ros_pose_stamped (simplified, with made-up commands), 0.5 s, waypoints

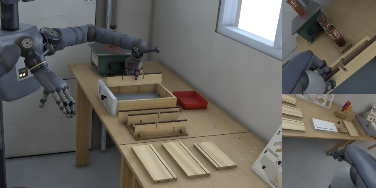R 456 -274 275, 0 0 -100, 100 0 0, 96, tips 15 -12 123, 21 106 124, 4 106 125, -13 107 122, -28 104 102. L 367 598 130, 1 1 -100, 60 -80 0, 2, tips 15 -38 124, 21 -55 126, 4 -55 125, -12 -53 122, -27 -53 109. Camera 1147 -1306 799, -34 87 -35, 92 39 7
right_pose: {position: {x: 0.4565, y: -0.2742, z: 0.2751}, orientation: {x: -0.707, y: -0.707, z: 0.000, w: 0.000}}
right_gripper: {position: 0.0960}
right_thumb: {thumb_x: 0.0149, thumb_y: -0.0120, thumb_z: 0.1231}
right_index: {index_x: 0.0211, index_y: 0.1056, index_z: 0.1242}
right_middle: {middle_x: 0.0039, middle_y: 0.1063, middle_z: 0.1253}
right_ring: {ring_x: -0.0125, ring_y: 0.1067, ring_z: 0.1216}
right_little: {little_x: -0.0281, little_y: 0.1044, little_z: 0.1022}
left_pose: {position: {x: 0.3668, y: 0.5976, z: 0.1297}, orientation: {x: -0.948, y: -0.317, z: -0.007, w: 0.002}}
left_gripper: {position: 0.0024}
left_thumb: {thumb_x: 0.0150, thumb_y: -0.0375, thumb_z: 0.1244}
left_index: {index_x: 0.0205, index_y: -0.0553, index_z: 0.1256}
left_middle: {middle_x: 0.0040, middle_y: -0.0545, middle_z: 0.1251}
left_ring: {ring_x: -0.0122, ring_y: -0.0526, ring_z: 0.1216}
left_little: {little_x: -0.0273, little_y: -0.0528, little_z: 0.1088}

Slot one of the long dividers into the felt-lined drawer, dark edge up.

right_pose: {position: {x: 0.4564, y: -0.2744, z: 0.2751}, orientation: {x: -0.708, y: -0.707, z: 0.000, w: 0.000}}
left_pose: {position: {x: 0.3683, y: 0.5984, z: 0.1244}, orientation: {x: -0.951, y: -0.309, z: 0.010, w: 0.020}}
left_gripper: {position: 0.0000}
left_thumb: {thumb_x: 0.0146, thumb_y: -0.0447, thumb_z: 0.1222}
left_index: {index_x: 0.0203, index_y: -0.0505, index_z: 0.1239}
left_middle: {middle_x: 0.0040, middle_y: -0.0537, middle_z: 0.1248}
left_ring: {ring_x: -0.0127, ring_y: -0.0522, ring_z: 0.1214}
left_little: {little_x: -0.0274, little_y: -0.0528, little_z: 0.1088}
